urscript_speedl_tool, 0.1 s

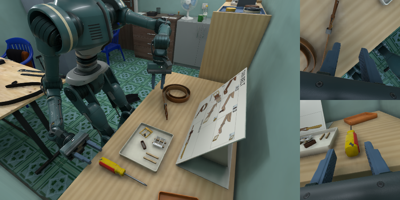R -225 537 323, 89 1 -45, -45 0 -89, 50. L 36 417 624, -7 98 -18, -99 -9 -13, 34. Base. Camera 568, 0 63 78, 100 1 0

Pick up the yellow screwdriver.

speedl(in_tool([0.000, 0.000, 0.000, 0.00, 0.00, 0.00]), a=5) # right
rq_move(139) # right
speedl(in_tool([0.002, -0.052, -0.008, 0.28, -0.03, 0.14]), a=5) # left
rq_move(177) # left
set_base([0.000, 0.000, 0.00])
